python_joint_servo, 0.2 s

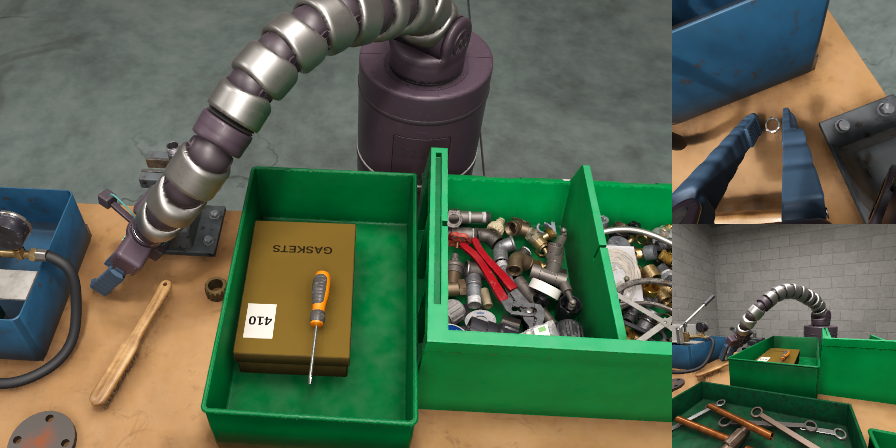R joints 35 24 4 14 -52 15 -83, 472 -608 20, -13 -59 -80, -97 22 -1, 40. Torso joints 114. Camera 1275 -99 1127, -65 -5 -76, -7 100 -1
arm.servo_j([0.606, 0.425, 0.070, 0.240, -0.916, 0.256, -1.450])
arm.gripper.move(0.040)
torso.move(0.114)

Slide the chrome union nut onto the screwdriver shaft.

arm.servo_j([0.607, 0.426, 0.070, 0.240, -0.916, 0.256, -1.452])
